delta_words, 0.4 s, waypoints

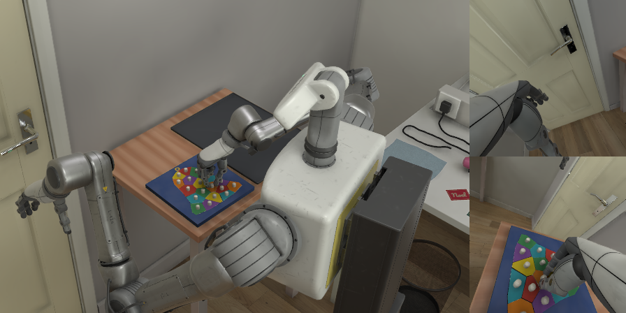R -30 1308 1477, 0 100 0, -96 0 -27, 0, tips 16 38 135, 17 63 136, 7 47 77, -11 43 68. L -416 1117 1118, 0 100 0, 86 0 -51, 104, tips 9 10 133, 25 -112 135, 6 -113 135, -11 -113 131. Base. Camera 1341, 2 63 78, 100 -3 0

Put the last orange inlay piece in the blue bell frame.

R right 1 down 2 cw 1 close 1t501505498i500496499m500500500r500500500 L right 0 tipaway 0 B500500500
